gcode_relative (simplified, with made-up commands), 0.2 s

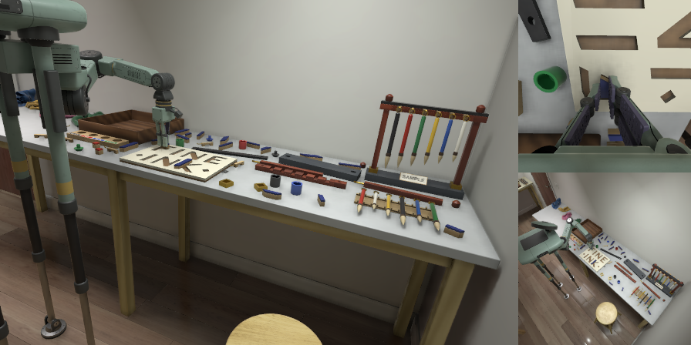R 544 -110 848, 0 0 -100, -99 -17 0, 13. Base. Camera -377 -1112 1243, 81 46 -36, 52 -85 8

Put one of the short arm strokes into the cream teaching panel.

G91 G1 X0.0 Y0.3 Z-2.4 A0.0 B0.0 C0.0 S0.4
